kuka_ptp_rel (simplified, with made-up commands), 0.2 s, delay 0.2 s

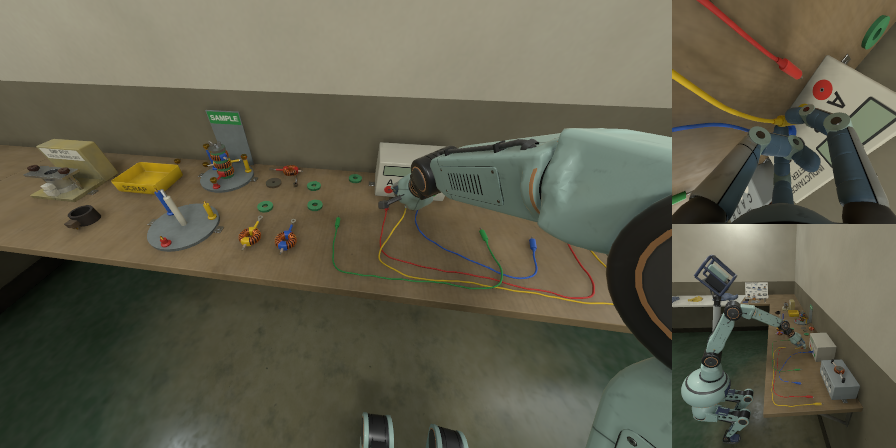R joints -12 11 95 -23 22 28, 647 98 866, 64 2 -76, 76 1 64, 18, tips 0 28 101, 12 4 142, -11 2 142. Torso joints 34. Base. Camera 100 223 1279, 70 11 -70, 15 -99 0

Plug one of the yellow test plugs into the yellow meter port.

PTP_REL {A1 0.31, A2 0.91, A3 -0.73, A4 1.23, A5 -0.36, A6 -1.57}
GRIP(2.7)
